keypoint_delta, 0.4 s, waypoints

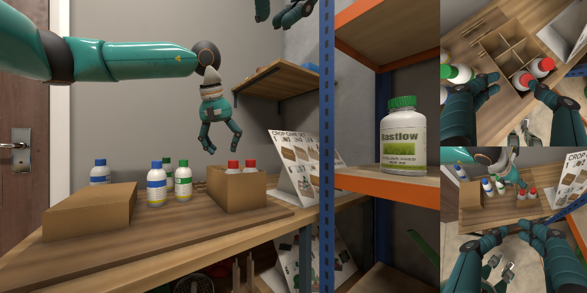R 71 -175 188, -20 78 60, 95 0 32, 15, tips 0 -16 145, 12 16 147, -12 16 147. L 6 4 444, 17 88 44, 95 -3 -30, 47, tips 0 33 145, 12 -31 146, -12 -31 146. Base. Head 23 0. Camera 198, 0 0 100, 100 0 0

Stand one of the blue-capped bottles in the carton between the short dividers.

R500500500496500499504500501t500500500i500500500m500500500 L344496514495498505503496503t500500500i500499500m500500500 B500500500
